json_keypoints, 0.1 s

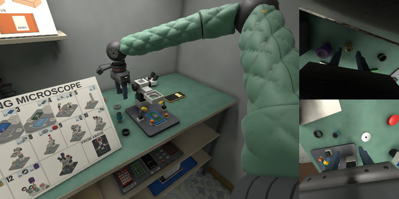R 730 -295 947, -1 0 -100, 100 5 -1, 57. L 980 182 890, 0 0 -100, 9 -100 0, 43. Base. Camera 138 -53 1296, 70 -49 -52, -57 -82 0
{"right": {"points": [730.8, -294.7, 1066.9, 691.4, -297.1, 947.2, 768.0, -293.3, 946.5]}, "left": {"points": [979.9, 182.3, 1010.3, 983.2, 150.8, 890.3, 977.4, 213.6, 890.3]}, "base": [0.0, 0.0, 0.000]}

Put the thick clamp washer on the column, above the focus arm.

{"right": {"points": [777.3, -293.8, 1034.8, 738.4, -295.9, 914.9, 815.0, -290.8, 914.6]}, "left": {"points": [980.0, 182.5, 1010.3, 983.3, 150.9, 890.3, 977.5, 213.7, 890.2]}, "base": [0.0, 0.0, 0.001]}
